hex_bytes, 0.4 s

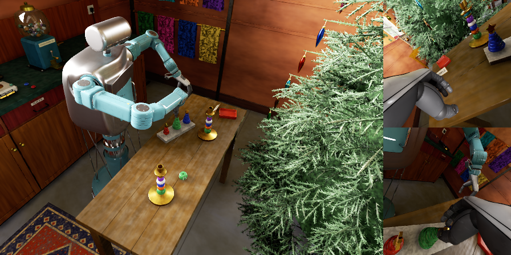R -42 871 1164, 0 100 0, -3 0 100, 19, tips 15 29 125, 24 62 126, 7 63 125. L 1 906 1453, 0 100 0, -98 0 21, 30, tips 15 -24 124, 24 -69 126, 6 -69 125. Base. Camera 1010, 4 64 77, 100 -6 0

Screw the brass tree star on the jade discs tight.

7F98037FF8038008C8FB08118747D77F47C17EC7F57CF7ED800800800800800800B06800800800800800800800800800800800800
